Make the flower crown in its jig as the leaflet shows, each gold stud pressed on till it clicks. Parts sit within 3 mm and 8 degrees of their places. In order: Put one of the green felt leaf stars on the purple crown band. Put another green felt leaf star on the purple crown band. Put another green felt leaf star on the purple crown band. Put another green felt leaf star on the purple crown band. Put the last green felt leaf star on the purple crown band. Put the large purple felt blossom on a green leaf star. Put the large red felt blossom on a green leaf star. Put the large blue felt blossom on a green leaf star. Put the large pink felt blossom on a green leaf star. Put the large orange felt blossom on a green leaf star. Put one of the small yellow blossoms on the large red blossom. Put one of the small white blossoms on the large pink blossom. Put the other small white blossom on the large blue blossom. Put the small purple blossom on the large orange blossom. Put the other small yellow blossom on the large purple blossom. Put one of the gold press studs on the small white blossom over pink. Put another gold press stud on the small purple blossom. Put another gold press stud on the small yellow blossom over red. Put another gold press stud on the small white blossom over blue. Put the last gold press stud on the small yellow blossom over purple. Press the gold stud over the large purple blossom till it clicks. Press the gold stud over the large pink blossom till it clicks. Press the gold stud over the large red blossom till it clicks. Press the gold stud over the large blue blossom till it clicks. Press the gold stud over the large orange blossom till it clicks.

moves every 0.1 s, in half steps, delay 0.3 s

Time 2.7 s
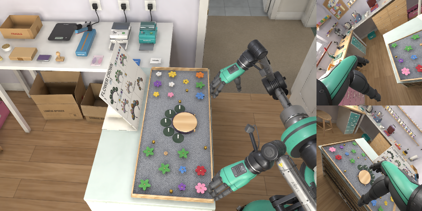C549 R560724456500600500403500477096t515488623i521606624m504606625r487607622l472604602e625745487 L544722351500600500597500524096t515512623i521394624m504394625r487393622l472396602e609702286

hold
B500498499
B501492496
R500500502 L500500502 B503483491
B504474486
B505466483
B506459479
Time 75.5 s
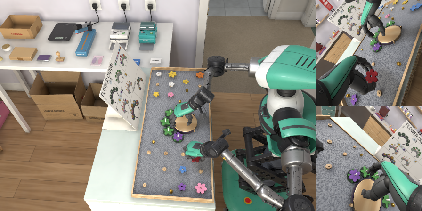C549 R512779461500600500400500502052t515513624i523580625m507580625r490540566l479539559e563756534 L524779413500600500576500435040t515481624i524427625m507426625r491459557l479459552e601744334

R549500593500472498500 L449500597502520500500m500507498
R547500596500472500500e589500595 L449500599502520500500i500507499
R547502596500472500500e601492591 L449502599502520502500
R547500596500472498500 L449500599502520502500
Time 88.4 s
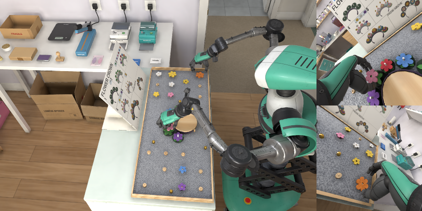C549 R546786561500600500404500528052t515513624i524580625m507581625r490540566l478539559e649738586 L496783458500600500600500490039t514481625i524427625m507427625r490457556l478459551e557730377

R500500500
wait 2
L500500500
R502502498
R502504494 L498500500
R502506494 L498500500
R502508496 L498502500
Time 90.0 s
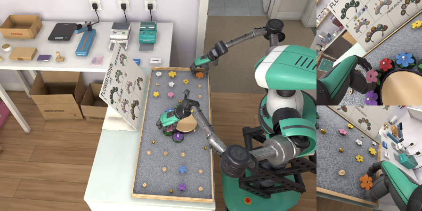C549 R546792560500600500404500527052t515513624i524580625m507581625r490540566l478539559e649738586 L496786458499600500600501490039t514481625i524427625m507427625r490457556l478459551e556732377

L500508498500498500500t502486497i500506499m499507499
L500508500500496500500
L500508500500496500500
L500508500500496500500
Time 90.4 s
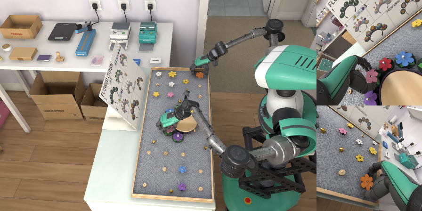C549 R546792560500600500404500527052t515513624i524580625m507581625r490540566l478539559e649738586 L496787458500600500600500490039t514481625i524427625m507427625r490457556l478459551e556733377

L502508500500496500500
L502506500
hold
hold
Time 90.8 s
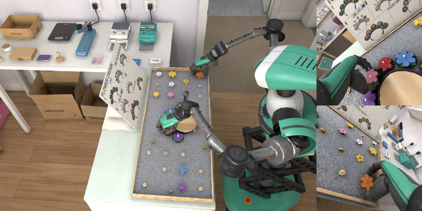C549 R546792560500600500404500527052t515513624i524580625m507581625r490540566l478539559e649738586 L496789458500600500600500493039t515481624i524427625m506427626r490457556l478459551e556733377

Rt500501500i500499500m500499500 L500500500t501488498
Rt500505500i500495500m500495500 Lt500494499i500503499m500503499
Lt500501500i500499500m500499500
Rt500505500i500495500m500495500
Rt500504500i500495500m500495500 Lt500501500i500498500m500498500
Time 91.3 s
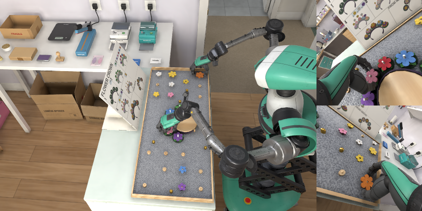C549 R546792560500600500404500527051t515514624i524579625m507580625r490540566l478539559e649738586 L496790458500600500600500494039t515481624i524427625m506427626r490457556l478459551e555734377

Rt500499500i500495500m500495500 Lt500502500i500498500m500498500
Rt500501500i500499500m500499500 Lt500504500i500496500m500496500
Rt501508499i500498499m500498499r500500499l501500499 Li500495500m500496500r500502504l500500503
Rt502515498i499497499m500496498r500500497l501500497 Lr500501503l500501503
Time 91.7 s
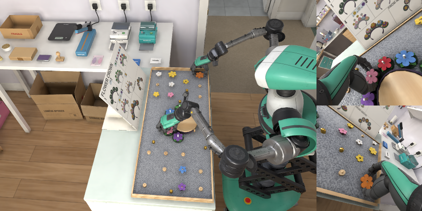C549 R546792560500600500404500527041t515518624i524573626m507574626r490540566l478539559e649738586 L496790458500600500600500494043t515483624i524425625m506424626r490457556l478459551e555734377

Rt501516497i499494499m499494498 Lr500502507l501502506
Rr500500497l501500497 Lr500501504
R500490500i499492499m500492498r500500497 L500490500r500500504l500500503
R500476500l501500498 L500478498r500500502l500500502
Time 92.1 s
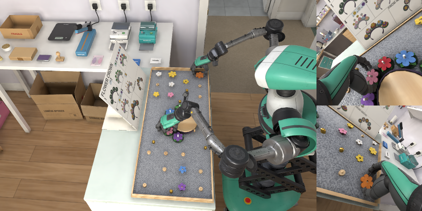C549 R546792560500600500404500527039t515519624i524573625m507574625r490540564l479539557e649738586 L496790458500600500600500494051t514486624i524420625m506420626r490458559l478459554e555734377

R493454486500498500500r500500497l500500498 L503462486r500500502
R482436465500496500500 L506450470500502500500e518478471
R469444440500494498500r500501497l500500498 L509454441500504500500r500501501l501500501e531482446
R455464418502494498500 L513470413500506500500r500501501e544494423
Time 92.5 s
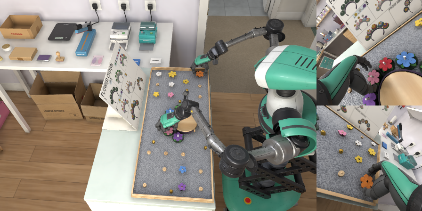C549 R546789560500600500404500528039t515519624i523572625m507573625r490540561l479539555e649738585 L496787457500600500600500494051t514487624i524420625m506420626r490459564l478460558e556733377

R449486403502494500500 L516488397500508498500e553508413
R446494401500494500500r500501499l500501499e371560487 L516496395500508498500e557516413
R446496401500492500500e374546473 L516498395500508498500e562520418
R450498401502492500500e378538461 L518498395500508498500e568522428
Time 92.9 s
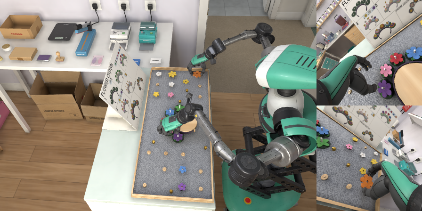C549 R538779546500600500403500524039t515519624i523572625m507573625r490540558l479539553e634745588 L498779443499600500600501491051t514487624i524420625m506420626r490460566l479461559e562730367

R450500401502494502500r500501499l500501499e385532450 L518500395500506500500e572522434
R448500401500494502500e393524442 L518500395500506500500
R449500405500494500500 L518500397500508498500
R453502412500494500500r499502499l500501500 L516498397500508498500
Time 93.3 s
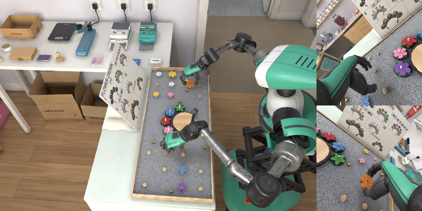C549 R527779525501600500402501519039t515519624i523572625m507573625r490541557l478540552e607755583 L502779421500600500599500485051t514487624i524420625m506420626r490460566l479461559e575734350

R460506424500494502500 L517502401500506500500
R468512436500494502500 L517504407500506500500
R478520455 L514508423
R486526473 L511516437498504500500
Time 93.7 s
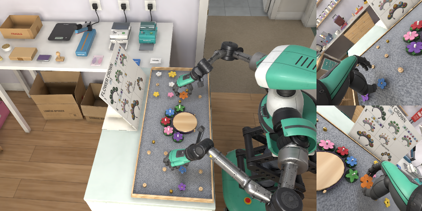C549 R516780506501600500401501515039t515519624i523572625m507573625r490543556l478542551e586760570 L505779399500600501598500480051t514487624i524420625m506420626r490460566l479461559e591740338

R493526488 L508524458498504500500
R498520498 L505528476
R500510502 L503526490
L502520496500500498500
